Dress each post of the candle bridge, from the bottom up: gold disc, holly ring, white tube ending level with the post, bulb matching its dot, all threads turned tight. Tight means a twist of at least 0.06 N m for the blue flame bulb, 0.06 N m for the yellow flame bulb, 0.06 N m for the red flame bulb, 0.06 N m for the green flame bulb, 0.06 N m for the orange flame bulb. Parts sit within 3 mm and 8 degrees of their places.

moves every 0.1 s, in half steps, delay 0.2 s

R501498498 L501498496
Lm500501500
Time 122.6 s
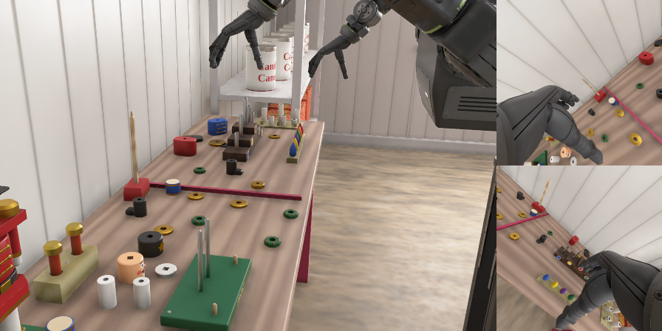C520 R559562613500600500402500519081t513490603i518589604m503590605r489590602l476588586e633467591 L494541520500600500598500481081t513510603i518411604m503410605r489410602l476412586e527478442

Li498500500m500516499r500509501l500502501
Li497500500m500537488r500536496l502520506
R503498497 L503500499i496500500m501547468r502554473l505545497
Li497500500m502536463r502545457l506552473
Lm501516473r502521461l504534460
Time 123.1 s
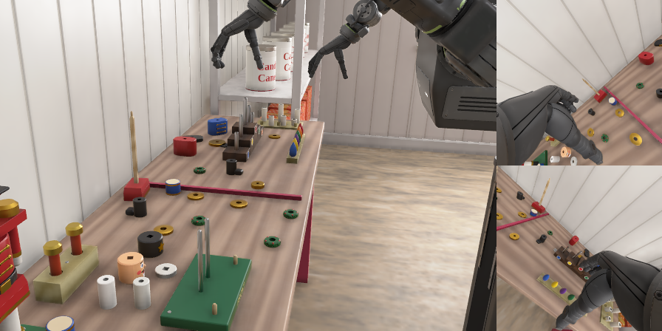C520 R559562613500600500402500519081t513490603i518589604m503590605r489590602l476588586e633468591 L494541520500600500598500481074t513510603i516411604m503438599r489433602l477424590e527478442

Li499500500m501504488
Lm500502494l500500488
Lm500500496r500500498l501500497
Rm500499500 Lm500500497r500500498l501500498
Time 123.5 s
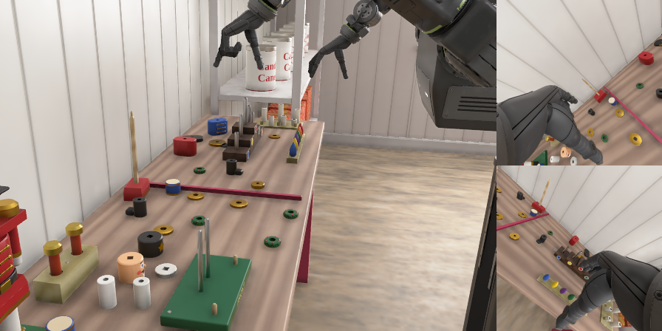C520 R559562613500600500402500519081t513490603i518589604m503590605r489590602l476588586e633467591 L494541520500600500598500481061t513511603i513411604m505463565r491467558l482468553e527478442

Ri498500500m500484499r500491501l500498501
Ri496500500m500463488r500464495l502480506 Ll500500499
Ri496500500m501453468r502446473l505455497 Lr500499499l500500499
Ri497500500m502464463r502456456l506448473
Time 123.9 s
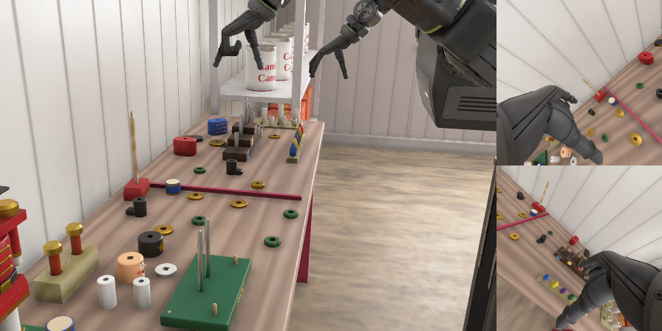C520 R559562613500600500402500519081t513490603i517589604m503580605r489584603l476586587e633467591 L494541520500600500598500481061t513511603i513411604m505463563r491467557l483468551e527478442

Rm501484473l504466460 Ll500499499
Rm501496488
Rm500498494l500500488
Rm500499496r500500498l501500497
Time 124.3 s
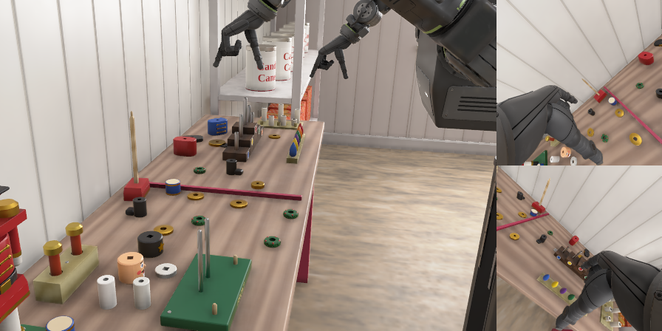C520 R559562613500600500402500519061t513489603i513589604m505537567r491533560l482532555e633467591 L494541520500600500598500481061t513511603i513411604m505463563r492466556l482467550e527478442

R499498497499500502500m500500497r500500498l501500498
R490498499499502510500
R474500502497504522500r500500498
R454500506494506538500
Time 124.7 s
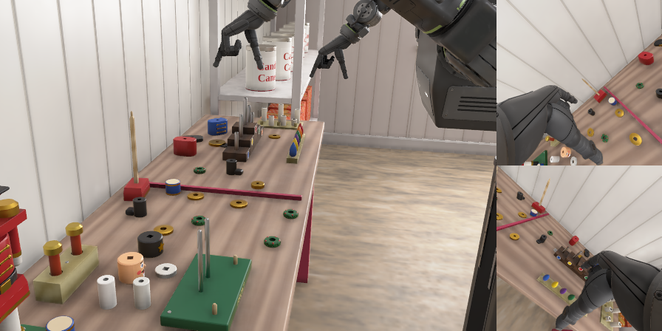C520 R559562613499600499402499519061t513489603i513589604m505537563r491533558l483532551e634468591 L494541520500600500598500481061t513511603i513411604m505463563r492466556l482467550e527478442

R436500511492512550500l500501499
R417504515494518559500e537616569
R404514517494526559500r500501499e525642578
R394530514495532549500e503668583
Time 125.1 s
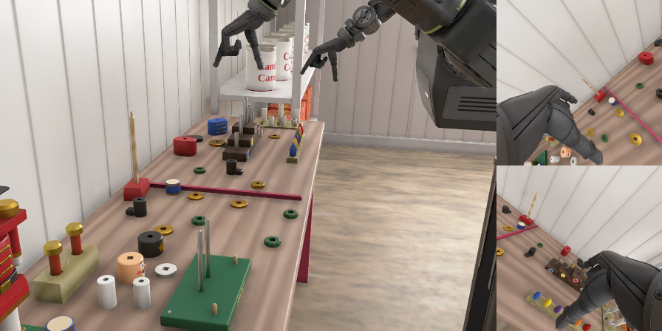C520 R548562614474597496406476525061t513489603i513589604m505537562r491533556l482533550e639479599 L495541520500600500598500481061t513511603i513411604m505463563r492466556l482467550e527478442

R387550499494532532500e470678581
R378568467494528511500e430676574
R371574431493518489500e389660563
R368566396492506474500e357636546
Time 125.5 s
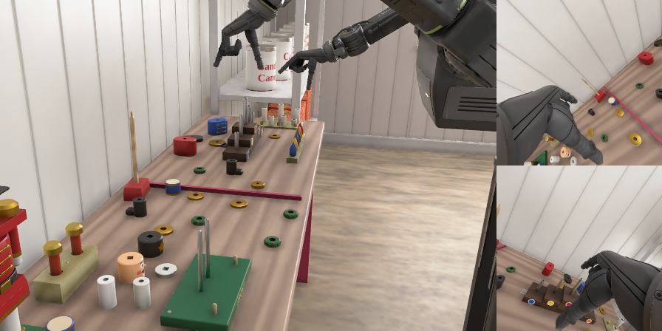C520 R530568616453588498420458542061t513489603i513589604m505537562r492534556l482533550e636507612 L495541520500600500598500481061t513511603i513411604m505463563r492466556l482467550e527478442

R374550369493494462500e337606529
R391532351496482454500e328570512 L501498496
R413514346503472453500e333536496
R438498354508466454500e346512484 L503498497
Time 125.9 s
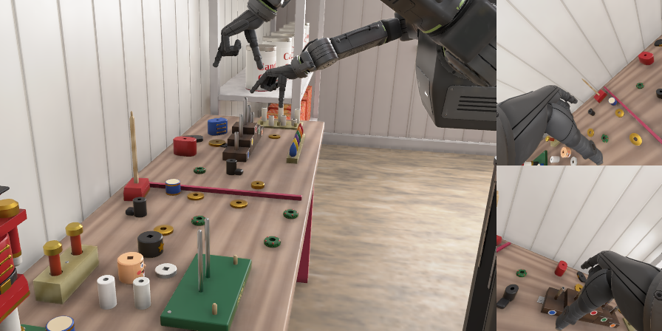C520 R509579597469595495414474544061t513489603i513589604m505537562r492534556l482533550e612527618 L494541520500600500598500481061t513511603i513411604m505463563r492466556l482467550e527478442

R460488371514466458500e370496479
R476484398513470466500e398490477
R489486429512476476500e428484481
R496488459507486485500e456492486
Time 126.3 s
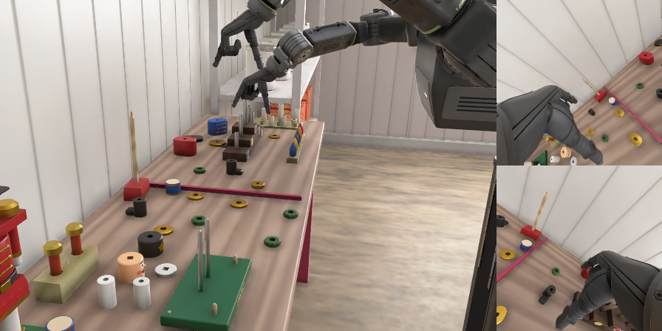C520 R502578576494600497404495526061t513489603i513589604m505537562r492534556l482533550e589528614 L494541520500600500598500481061t513511603i513411604m505463563r492466556l482467550e527478442

R500494481e479496493
Re490500497
hold
hold
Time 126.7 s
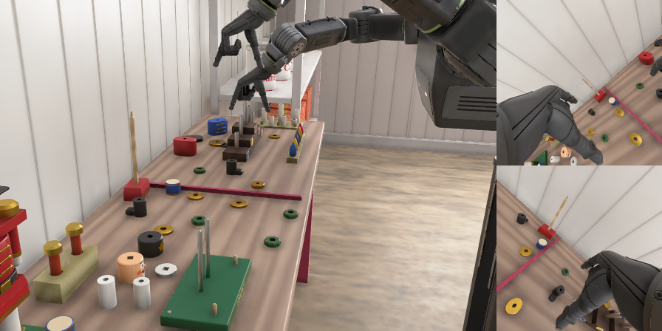C520 R501577571500600500402500520061t513489603i513589604m505537562r492534556l482533550e584526613 L495541520500600500598500481061t513511603i513411604m505463563r492466556l482467550e527478442

hold
hold
hold
R503496497
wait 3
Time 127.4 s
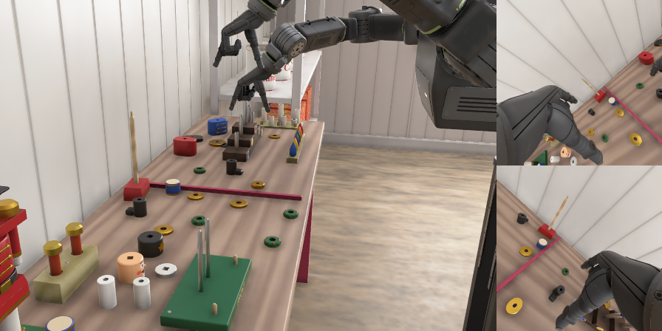C520 R501577571500600500402500520061t513489603i513589604m505537562r492534556l482533550e584526613 L494541520500600500598500481061t513511603i513411604m505463563r492466556l482467550e527478442

hold
R503488499e498490499 L501490496e497492501
R503472499e498474499 L501474496e497476501
R503452497e498456499 L503454497e499458502
R503438497e498446499 L503438497e500448500
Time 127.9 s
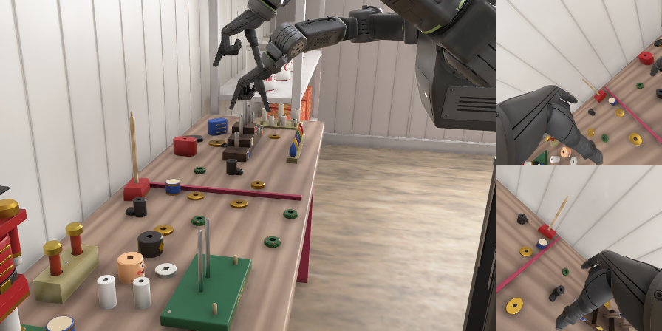C520 R501575571500600500402500520061t513489603i513589604m505537562r492534556l482533550e584525613 L494540520500600500598500481061t513511603i513411604m505463563r492466556l482467550e527477442

R501434496e498442499 L503432499e500444500
R501434498e498442499 L501434498e500444500
R501442498e498444499 L501440498e499446502
R501446498e498448499 L501446498e499448502
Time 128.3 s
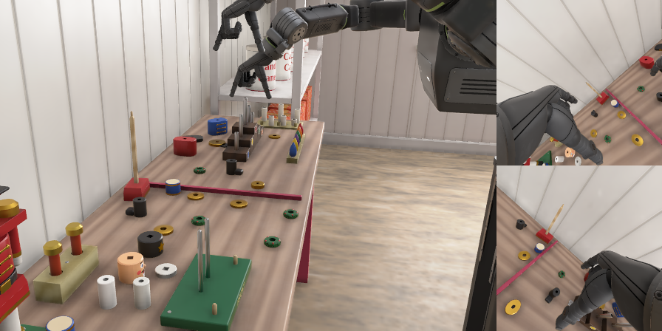C520 R502567570500600500402500520061t513489603i513589604m505537562r492534556l482533550e584518613 L495531520500600500598500481061t513511603i513411604m505463563r492466556l482467550e527470441

R503458499e498452499 L503456497e497452503
R503472497e498466499 Le497466503
L503488497
hold
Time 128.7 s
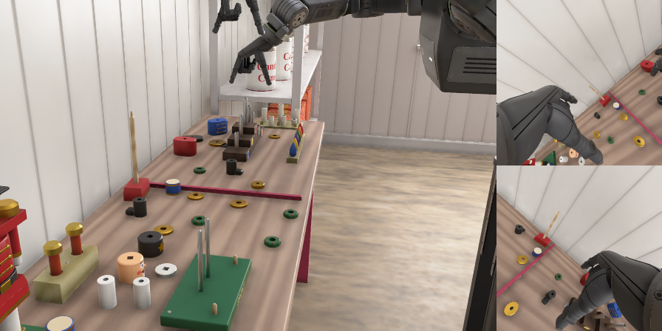C520 R501558571500600500402500520061t513489603i513589604m505537562r492534556l482533550e584509613 L494522520500600500598500481061t513511603i513411604m505463563r492466556l482467550e527461442

hold
hold
hold
L503514484502500501500t500497501i500503501
R501498498 L505534470504498499500t500492501i500508501
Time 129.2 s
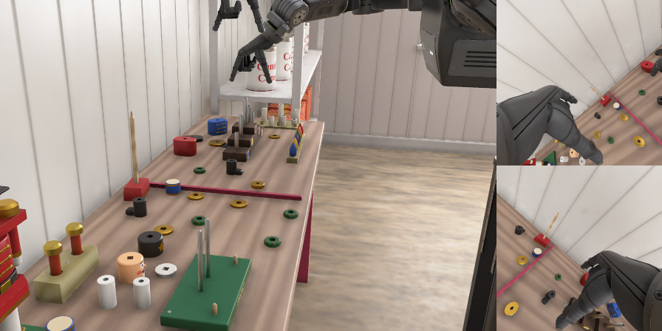C520 R501558570500600500402500520061t513489603i513589604m505537562r492534556l482533550e584507613 L494522520500600500598500481061t513511603i513411604m505463563r492466556l482467550e527458442

L506564449506496500500t500489501i500511501
L507586433509496499500t500488500i500506500
L511600421511496499500t500496500i500505500e477540440
L512606418511494497500t500498500i500502500e477548436
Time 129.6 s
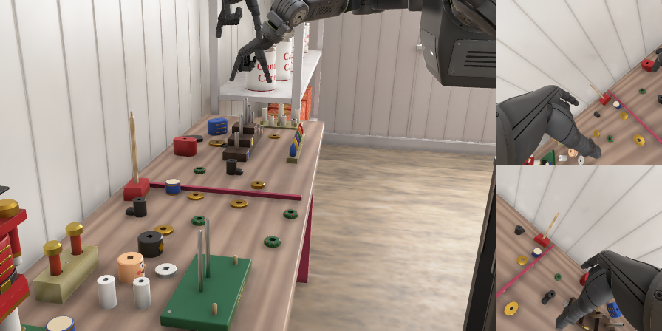C520 R501558571500600500402500520061t513489603i513589604m505537562r492534556l482533550e584507613 L495528516500600502598500482047t513501605i513421605m505463563r492466556l482467550e525461436

L512608418511494497500t500493500i500510500m500500499r500500499e478552438
L511604421511494497500t500497500i500502500m501500500r500500499e480556439
L511586434509496499500t500492500i500508500m500500499
L508564448t500502500i500497500m500500501r500500501
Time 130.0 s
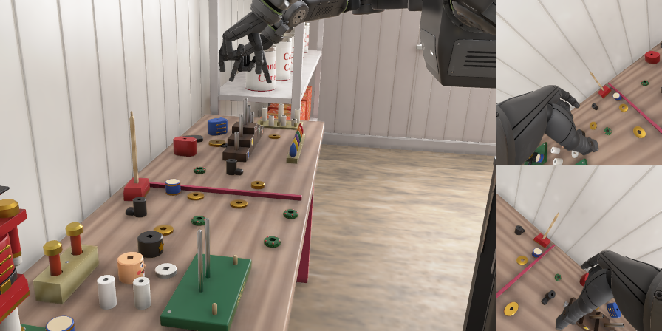C520 R501558570500600500402500520061t513489603i513589604m505537562r492534556l482533550e584507613 L496545503501600509599501485037t513495605i513427605m505463562r492466555l482467550e522469426

L506538468504498499500
hold
hold
hold
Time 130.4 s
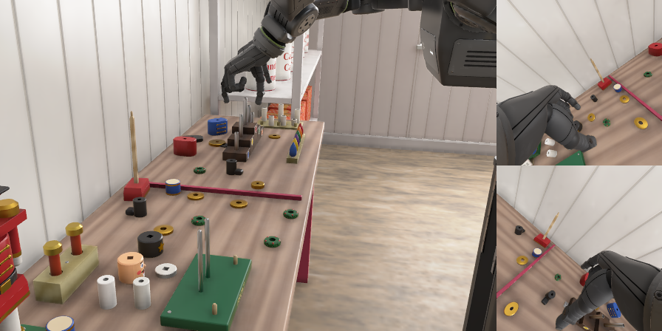C520 R501558570500600500402500520061t513489603i513589604m505537562r492534556l482533550e584507613 L498556495501599512599501486038t513495605i513426605m505463563r492466556l482467550e520475420

hold
hold
L503498497
hold
hold
L501498496
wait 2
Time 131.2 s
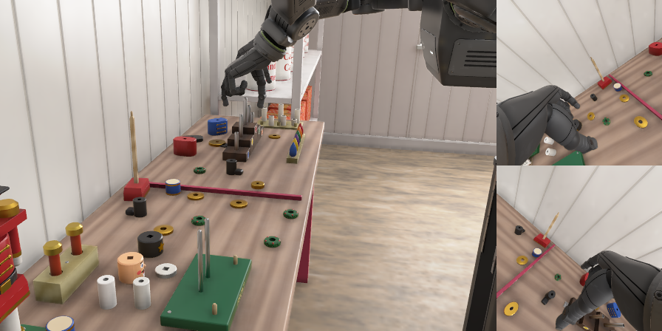C520 R501558570500600500402500520061t513489603i513589604m505537562r492534556l482533550e584507613 L498556495501599513599501486039t513496605i513425605m505463563r492466556l482467550e520475420

hold
L503498499
B502495500
B504485500
B508474501
L501500509497500501500 B511464501
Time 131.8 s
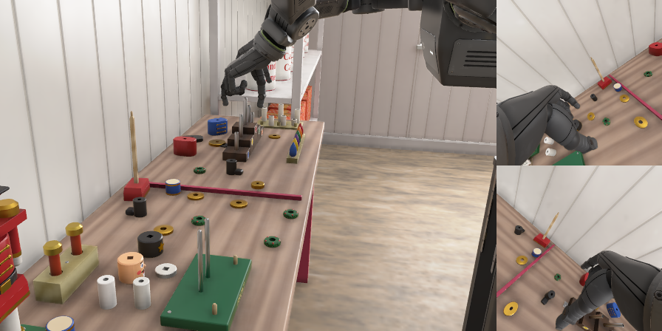C520 R501557572500600500402500520061t513489603i513589604m505537562r492534556l482533550e584507615 L497556496501599513599501486039t513496605i513425605m505463563r492466556l482467550e520475422

B514455501
B516447500
B518441501
B519437501
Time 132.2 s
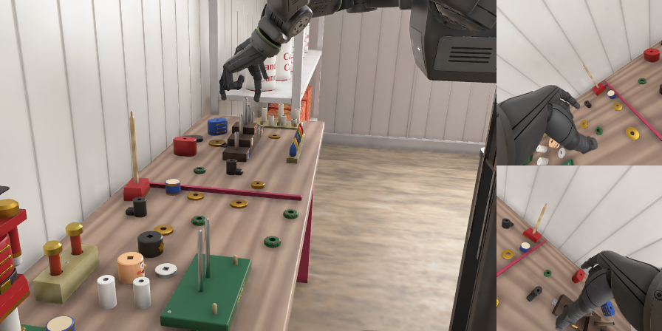C520 R499558590500600500402500520061t513489603i513589604m505537562r492534556l482533550e582507633 L495556515501599512599501487039t513496605i513425605m505463563r492466556l482467550e518475441

B520435501
L503498499 B520435501
B519437501
B518441501
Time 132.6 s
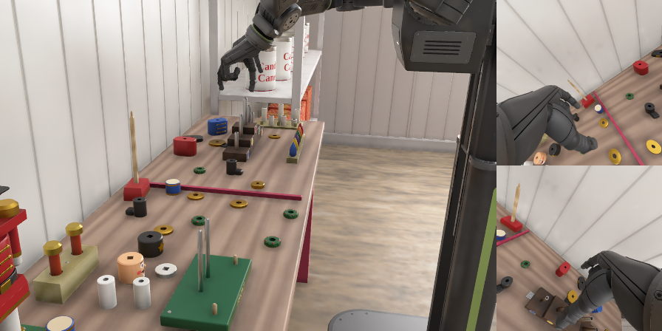C520 R496558618500600500402500520061t513489603i513589604m505537562r492534556l482533550e578507660 L493556542501599512599501487039t513496605i513425605m505463563r492466556l482467550e516475467

B516447501
B514454501
B511463501
B508472500
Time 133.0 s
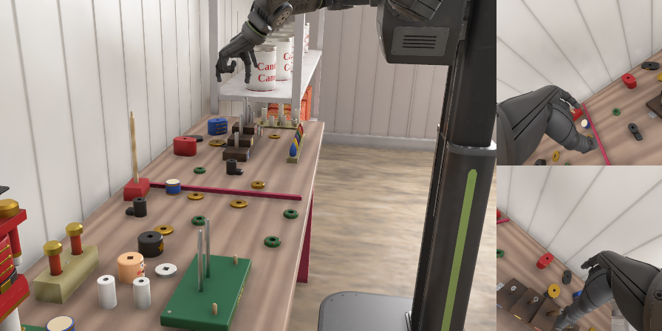C520 R494558639500600500402500519061t513489603i513589604m505537562r492534556l482533550e576507679 L490556563501599512599501487039t513496605i513425605m505463563r492466556l482467550e514475485

B505483500
hold
hold
hold
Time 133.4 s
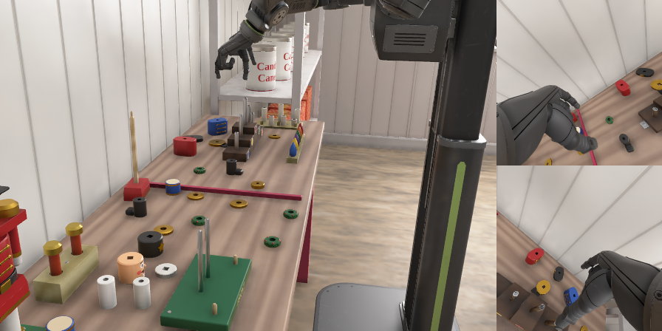C520 R492558649500600500402500519061t513489603i513589604m505537562r492534556l482533550e574507692 L489556574501599512599501487039t513496605i513425605m505463563r492466556l482467550e513475498

hold
hold
R504516520499506502500t500501500i500499500 L502514492
R505532535497514501500t500506501i500494501 L505530477503498499500e495538471
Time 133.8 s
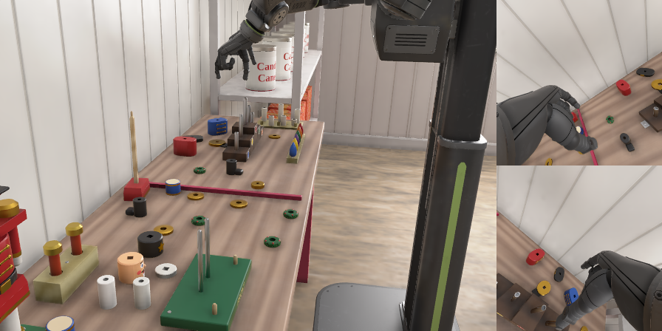C520 R492558648500600500402500519061t513489603i513589604m505537562r492534556l482533550e575507691 L489556572501599512599501487039t513496605i513425605m505463563r492466556l482467550e513475498

R509558562497526503500t500512501i500489501 L507554452506498500500e494570446
R511576581494536504500t500508501 L510574436509496499500e499600424
R513588595494544506500t500506500i500493500 L509588425511496499500e509608413
R514592601493548508500t500505500i500496500 L513596422511494499500e521616408
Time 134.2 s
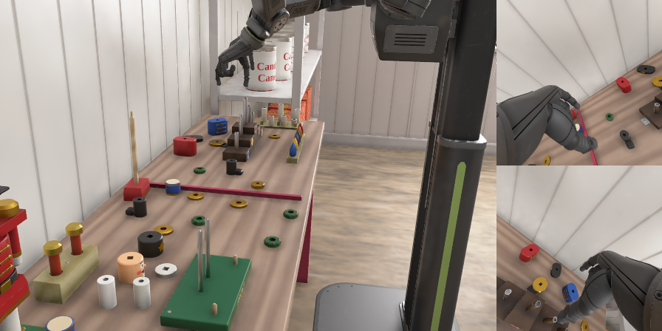C520 R493565657499600498405499531046t513499604i513579605m505537562r492534556l482533550e578509693 L490563567501599514599501488039t513496605i513425605m505463563r492466556l482467550e512484491

R514590601493550508500t500510501i500490501m500500499r500500499 L511598420511494499500e531608409
R514590599493550508500t500502500i500498500m501500500e508516501 L513600420511494499500e545606412
R513588595493550508500t499500500m501500500e501526496 L512600418511494499500
R513586595493550508500t500498500m500500501e500536494 L512600418511494499500
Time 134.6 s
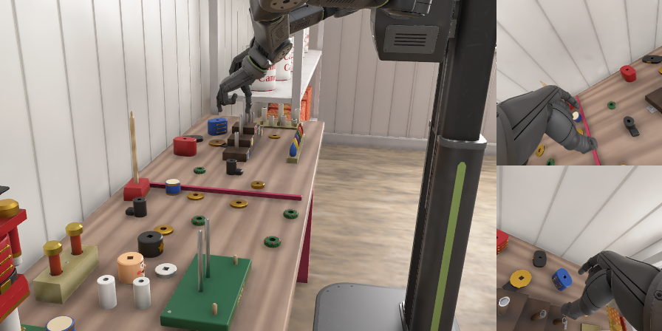C520 R495581673494600494417498555035t513506605i513571606m505537562r492534555l482533550e583513693 L492579555501598521600501491039t513496605i513425605m505463563r492466556l482467550e517502476

R513586595494552506500t500499500m499500500e494540492 L511600420513494498500e561572436
R513588597494552506500e487538487 L513600420513494498500e561568442
R512590599494550506500 L512602418511494499500
R514594599493550508500 L511600420511494499500
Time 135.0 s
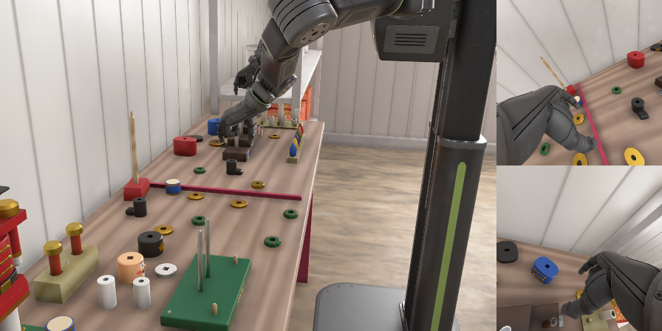C520 R496595689488599492436498577039t513504605i513574605m505537562r492534555l482533550e582518692 L494596542501596527600500495039t513496605i513425605m505463563r492466556l482467550e526514465

R512598599493548508500 L511600426509496499500
R512600592494544506500 L510596436509496499500
R510590573496532505500 L509582452
R508572547499520504500 L506564468e506530506
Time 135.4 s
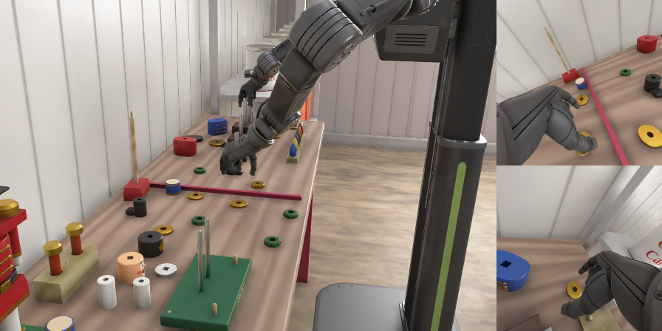C520 R497609704483598492456500590039t513504605i513574605m505537562r492534555l482533550e580524690 L495610531501595532600500497039t513496605i513425605m505463563r492466556l482467550e533520461

R505546523 L503538484
hold
hold
hold
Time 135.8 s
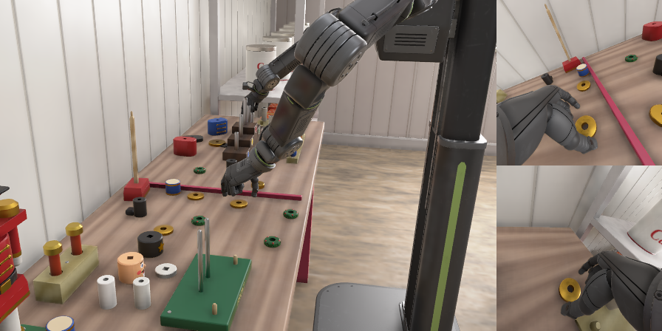C520 R498621712480598493467500594039t513504605i513574605m505537562r492534555l482533550e575532685 L496621526501594534600500498039t513496605i513425605m505463563r492466556l482467550e535526461

hold
R501498498
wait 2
R499510497t500503499i500494500 L501512498t500495500i500506500
R498520499501502498500 L501524498
R498524499t500504500i500494500 L501528498
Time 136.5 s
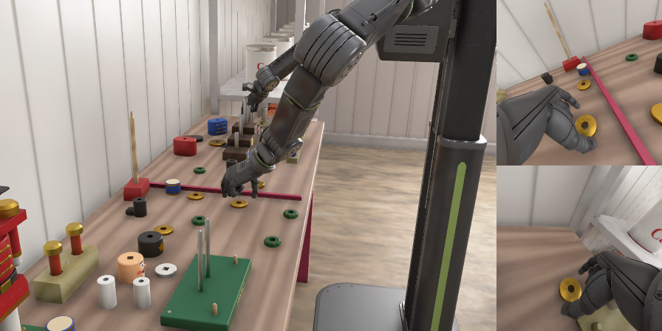C520 R498621712480598493467500594039t513504605i513574605m505537562r492534555l482533550e574533685 L496621526501594534600500498039t513496605i513425605m505463563r492466556l482467550e535526461

R500520500t500505500i500495500 L501522498502500501500t500496500i500505500
Rt500505500i500495500 L501512498i500505500
Rt500504500i500495500 Lt500497500i500505500
Rt500504500i500495500 Lt500496500i500505500
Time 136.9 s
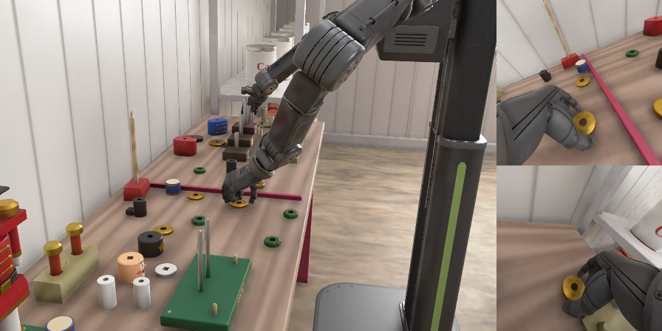C520 R498625712481598493468500595031t513508604i513567605m505537562r492534555l482533550e572535683 L495624526501594534600500498031t513491605i513432605m505463563r492466556l482467550e535529462

Rt500505500 Li499505500
Rt500503500i500498500 Lt500499500i500501500m500500499r500500499
Rm500500498r500500499l500500499 Lt499497500i500502500m500500498r500500498l500500499
Rr500500498 Lt499496500i500503500m500500497
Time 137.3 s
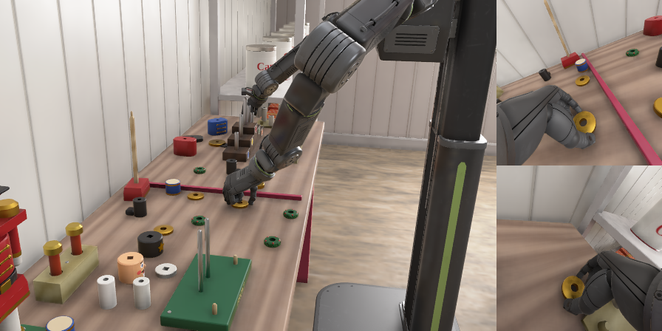C520 R498625712481598493468500595026t513511604i513563605m505537562r492534555l482533550e572535683 L496625526501594535600500498027t513489605i513437605m505463563r492466556l482467550e535529462

Rt500504500i500497500m500500498l500500498 Lr500500498l500500498
Lm500500498
R501496498 L502496501
R501486498 L502488501
R501474498 L502476501
R502466501e508476515 L501468498t501495499i501504499r500499499
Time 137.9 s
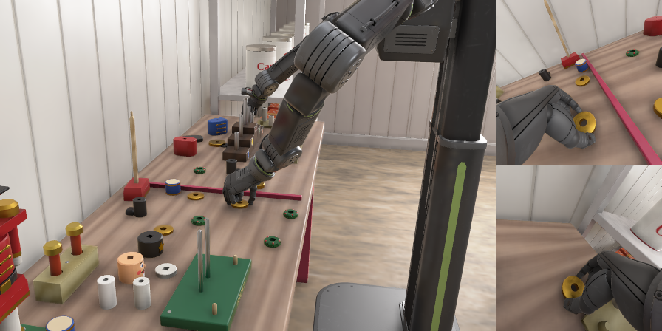C520 R498625712481598493468500595026t513512605i513564606m505537560r492534553l482533548e572535683 L496625526501594534600500498026t513488605i512437606m505463559r492466553l482467548e535529462

R502464501t500503500i500497500m500500499r500501499e510474514 L503464499t500496499i500504499
R503474499t500503500i500497500e503482509 L503474499t500497500r500500499
Rt500504500i500496500m500500503r500500503l500500502 Li500501500m500500503r500501503l500500502
Rt500505500i500495500 Lt500497500i500503500
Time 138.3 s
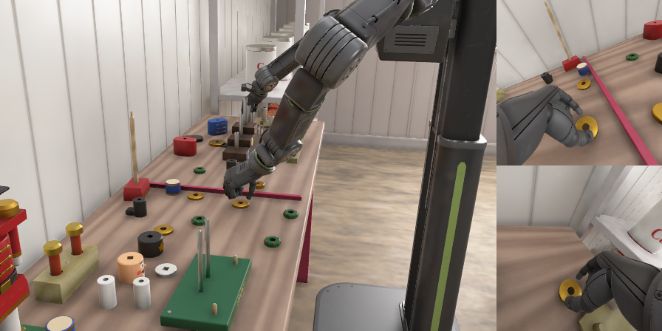C520 R498620712481598493468500595020t513515604i513560605m505537559r492534553l482533548e574531685 L495620526500594534600500498019t513483604i513441605m505463559r492465553l482467548e536526460

Rt500505500i500495500 Lt500495500m500500503
Rt500504500i500495500 Li500503500
Rt500504500i500495500 Lt500496500i500503500
Rt499504500i500495500 Lt500496500i500503500
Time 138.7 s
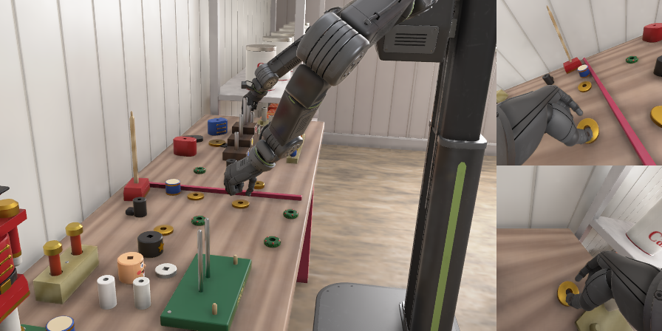C520 R498619712481598493468500595013t513520605i513556606m505536562r492534556l482533549e574531685 L496619526501594534600500498015t513481604i513443605m505463562r492467555l482467549e536526460

Rt499504500i500494500 Lt500496500i500503500
R502498501499498502500t499505500i500494500 Lt500496500i500503500
Rt500505500i501494500 Lt500496500i500503500
Rt500505500i501494499 Lt500496500i500503500
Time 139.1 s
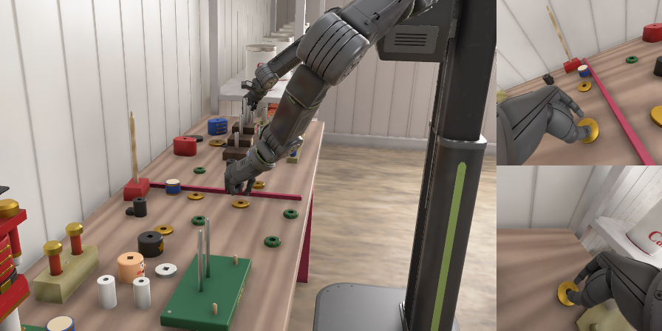C520 R498619712481598493468500595005t512525605i513549606m505536562r492534556l482533550e574531685 L496619526501594534600500498008t513475604i513447605m505463562r492467556l482467550e536526460

R503498499t500505500 Lt499496500i500503500
Rt500505500 Lt499496500i500504500
Rt500505500i500499500 Lt500496500
Rt500506500 Lt500496500i500504500
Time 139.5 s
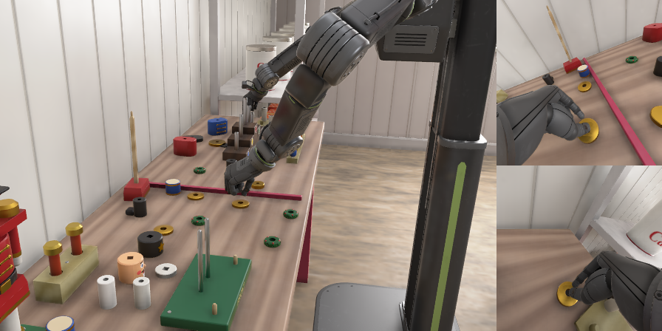C520 R498619712480598493467500594000t512531605i514542605m505536562r492534556l482533550e574531686 L496619526501594534600500498001t513471604i513450605m505463562r492467556l482467550e536526460

Rt500504499i500497499m500500499r500500499 Lt500496500i500504500
Rt501504498i501495498m500500498r500500498l500500499 Lt500499500i500502500
R503500499t500499499i500501500 L503500499t500509500i499492500
R503502499t500486501i499515502m501500500r500500499l501500500 L503502499t500515500i499485500
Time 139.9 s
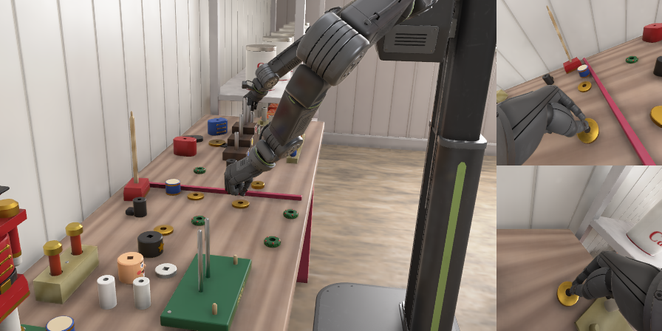C520 R498619712480598493467500594000t512534605i514543605m505537562r492534555l482533550e575531686 L496619526501594534600500498000t512466605i514454605m505463562r492467556l482467550e536526460

Rt500474500i498528501m500500501r500500501 L503504499t500519500i499481500
R501504498t501473500i499528500m500500502l500500501 L503504499t500519500i500481500
R501504496 L503504499t500517500i500484500
R501504496t500492499 L503504499
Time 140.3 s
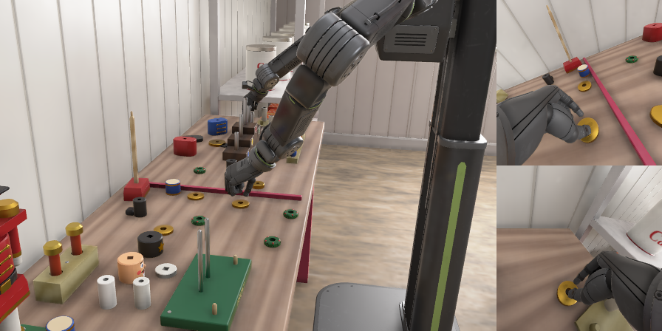C520 R498619712480598493467500594011t512522606i513556607m505537561r492534554l482533549e574531686 L496619526501594534600500498014t512479605i513442605m505463563r492467556l482467550e536526460

R503504497i500503499 L503506499
hold
R503504499 L505506497
R501504498
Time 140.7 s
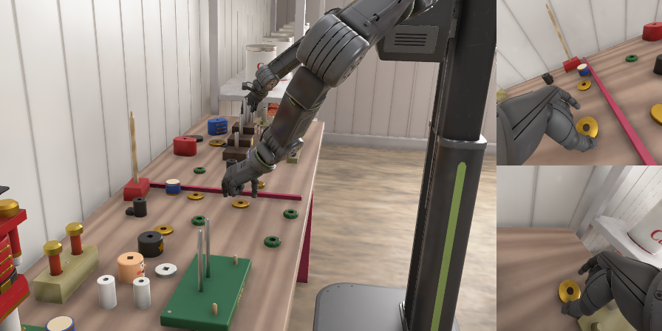C520 R498620711480598493467500594038t513505605i513574606m505537563r492534555l482533550e574532685 L496620526501594534600500498038t512495605i513426605m505463563r492467556l482467550e536527460

R501504496 L504504499
R501502496 L503504499
R503502499502502501500 L503504499
R503504499 L503504499
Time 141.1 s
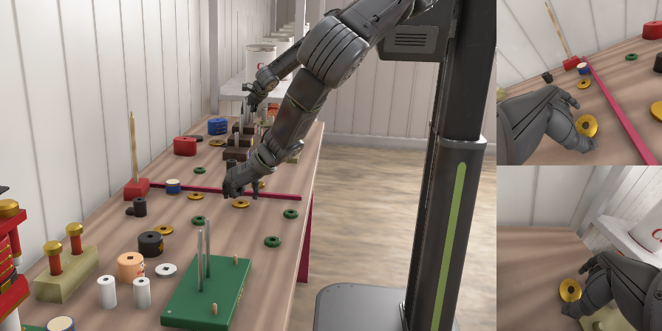C520 R498621711480598493467500594038t513505604i513575605m505537563r492534555l482533550e574532685 L496621526501594534600500498039t512496605i513426605m505463563r492467556l482467550e536527460

R503504499 L503504499
R501504498500500500500 L503506499
R501506498 L503508499
R503508499 L503510499
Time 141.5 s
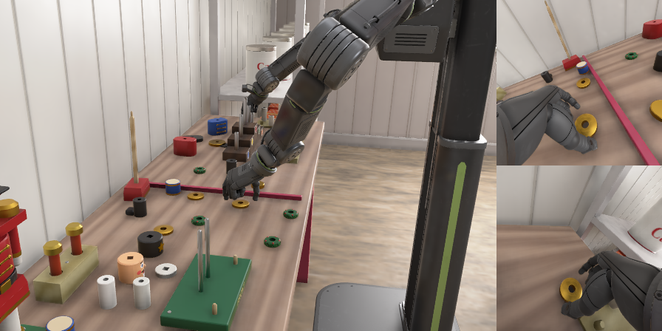C520 R498622711480598494468500595038t513505604i513575605m505537563r492534555l482533550e574533684 L497622526501594534600500498039t512496605i513426605m505463563r492467556l482467550e536528460

R503510499 L501510498
R503510499 L500512500
R501510498 L500510500
L502508501
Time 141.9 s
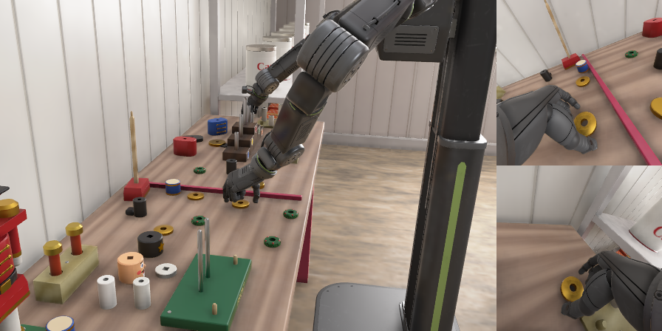C520 R498624711480598493468500595038t513505604i513575605m505537563r492534555l482533550e573534683 L497624526501594534600500498039t512496605i513426605m505463563r492467556l482467550e536529461

R503504499
hold
R503500499
hold
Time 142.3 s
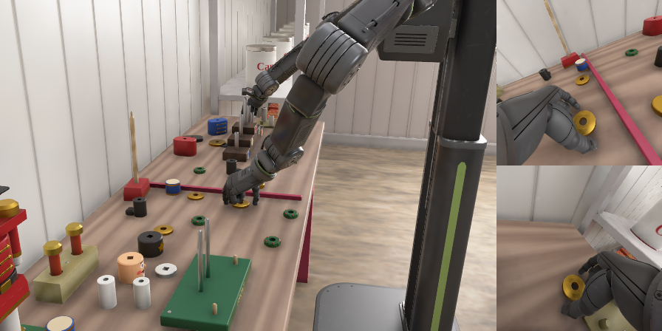C520 R498625711480598493468500595038t513505604i513575605m505537563r492534555l482533550e573535683 L496625526501594535600500498039t512496605i513426605m505463563r492467556l482467550e536530462

Rt500499500
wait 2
Rt500504500i500496500 Lt500497500i500503500
Rt500505500i500495500 Lt500496500i500504500
Ri500495500 Li500504500
R500500500i500495500 Lt500496500i500505500
